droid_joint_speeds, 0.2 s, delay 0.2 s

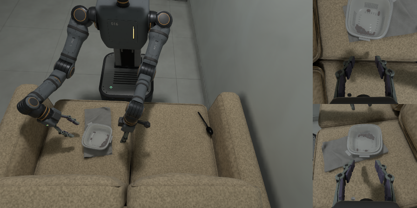R joints 45 20 69 56 -107 -72, 618 -226 97, 11 62 -78, 98 -18 0, 58. L joints 55 -16 60 4 -108 -75, 644 26 100, 9 -25 -96, -100 -2 -8, 58. Torso joints 261. Camera 1029 100 1033, -52 9 -85, 2 100 9

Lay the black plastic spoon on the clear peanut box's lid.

[0.01, 0.00, 0.00, 0.00, -0.01, 0.00, 0.45, -0.50, 0.50, 0.87, 0.32, 0.02, 0.79, 0.45, 0.000]
